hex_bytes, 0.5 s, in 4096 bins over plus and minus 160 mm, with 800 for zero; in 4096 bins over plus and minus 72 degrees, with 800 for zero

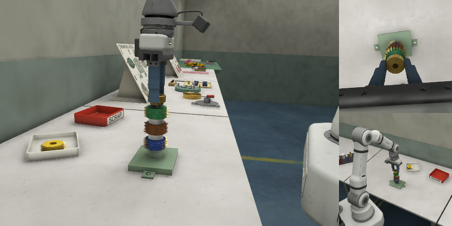R -23 100 533, 0 100 0, -19 0 -98, 36. Camera 254, 1 25 97, 100 -4 0

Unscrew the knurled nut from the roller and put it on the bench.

8088037FC7FE7FB195C39
